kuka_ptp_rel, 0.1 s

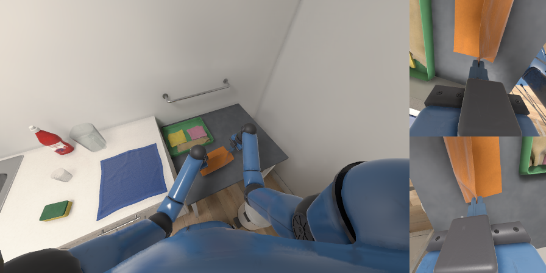R joints 14 17 89 16 -103 -119, 544 -267 873, 9 25 -96, 94 30 17, 2. L joints -36 13 94 -4 -96 -37, 475 -55 873, 20 -6 -98, -94 -30 -17, 2. Torso joints 711. Base. Head -10 52. Camera 104 -13 1630, 60 -11 -79, -17 -98 0

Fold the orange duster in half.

R: PTP_REL {A1 -0.64, A2 1.26, A3 -2.10, A4 -0.70, A5 0.09, A6 0.50}
R: GRIP(3.1)
L: PTP_REL {A1 1.08, A2 0.93, A3 -1.57, A4 1.28, A5 -0.05, A6 -0.72}
L: GRIP(3.3)
